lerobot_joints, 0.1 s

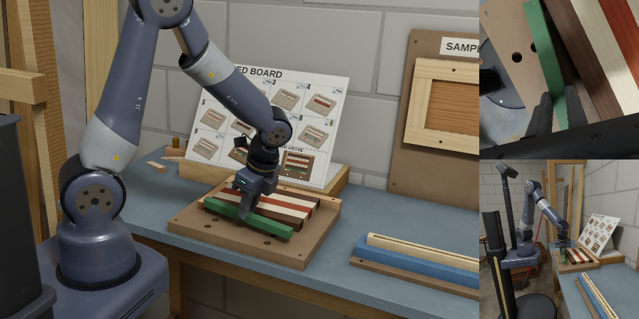R joints 42 28 106 16 56 48, 343 -184 70, 5 26 -96, 98 -17 0, 19. Torso joints 507. Base. Camera -556 -619 601, 83 42 -38, 46 -89 2
{"j1.pos": 41.7, "j2.pos": 27.6, "j3.pos": 106.0, "j4.pos": 15.9, "j5.pos": 55.7, "j6.pos": 48.3, "grip.pos": 17, "t1.pos": 507.3, "forward.pos": 0.0, "left.pos": 0.0, "turn_left.pos": 0.0}

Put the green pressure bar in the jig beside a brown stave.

{"j1.pos": 40.7, "j2.pos": 29.0, "j3.pos": 107.5, "j4.pos": 16.7, "j5.pos": 52.6, "j6.pos": 48.0, "grip.pos": 0, "t1.pos": 507.4, "forward.pos": 0.2, "left.pos": 0.0, "turn_left.pos": 0.0}
